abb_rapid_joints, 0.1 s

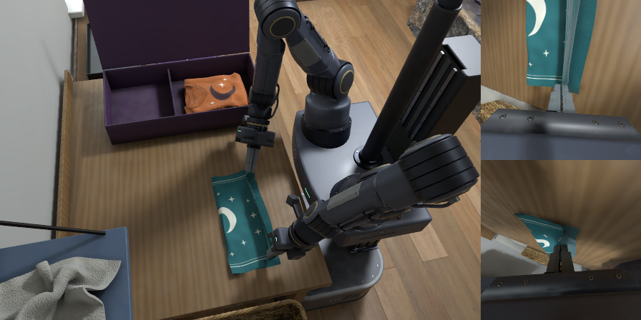R joints -32 45 -41 143 112 57 -30, 332 -45 47, 30 71 -64, -91 0 -42, 2. L joints 8 14 -4 147 37 -11 -146, 333 232 49, 43 -8 -90, -90 0 -43, 2. Torso joints 461. Base. Camera 530 591 1040, -15 -55 -82, -98 21 3
T_ROB_R: MoveAbsJ [-32.2,45.5,-40.5,143.0,112.1,57.5,-30.0], vmax, fine, tool0;
T_ROB_R: g_MoveTo 1.8;
T_ROB_L: MoveAbsJ [8.5,13.8,-4.4,147.4,36.8,-11.4,-145.8], vmax, fine, tool0;
T_ROB_L: g_MoveTo 1.8;
Set_torso [461.5];
Set_base [0.0,0.0,0.0];

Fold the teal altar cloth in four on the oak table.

T_ROB_R: MoveAbsJ [-31.0,47.7,-39.9,142.8,113.5,58.9,-31.9], vmax, fine, tool0;
T_ROB_R: g_MoveTo 0.0;
T_ROB_L: MoveAbsJ [18.4,16.6,4.3,149.0,25.5,-17.3,-136.9], vmax, fine, tool0;
T_ROB_L: g_MoveTo 0.3;
